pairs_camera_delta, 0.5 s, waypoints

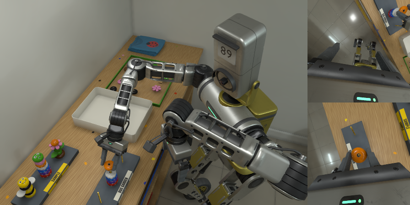R -184 255 1059, -23 93 27, -89 -31 33, 45. L 59 179 785, 0 73 69, -33 -65 69, 110. Base. Camera 1069, 1 -73 -69

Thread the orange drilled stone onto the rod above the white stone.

R: position x=+0 y=+28 z=+26 grip=-8 | L: position x=+0 y=+0 z=+1 rotation rx=+0.0 ry=+0.0 rz=-0.1 | base forward=+0 left=+0 turn_left=+0.0
